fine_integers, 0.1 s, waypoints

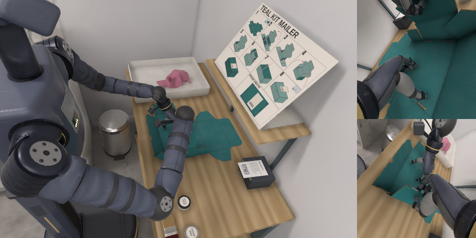R 500 24 126, 11 -25 -96, 12 96 -24, 0, tips 16 38 106, 20 51 109, 6 46 63, -10 43 56, -22 42 51. L 512 163 16, -3 -5 -100, -77 64 -1, 82, tips 15 4 124, 21 -92 126, 4 -94 123, -12 -95 122, -28 -94 107. Base. Camera 258 -550 920, 24 64 -73, 96 -27 9
50006,2375,12624,1618,29858,-3698,0,1586,3772,10638,1972,5099,10876,648,4579,6287,-1014,4258,5603,-2197,4217,5081,51151,16315,1578,13055,-28032,521,8191,1503,388,12390,2100,-9221,12557,407,-9385,12327,-1246,-9481,12158,-2762,-9424,10734,0,0,0

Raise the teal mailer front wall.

50072,13,12430,1770,30008,-1533,0,1572,3507,10649,1930,5315,10896,646,4566,6309,-954,4120,5633,-2159,4216,5070,50693,16637,-625,13137,-27758,141,7804,1507,-124,12446,2083,-9262,12552,430,-9310,12558,-1249,-9468,12158,-2699,-9544,10665,-6,-1,11
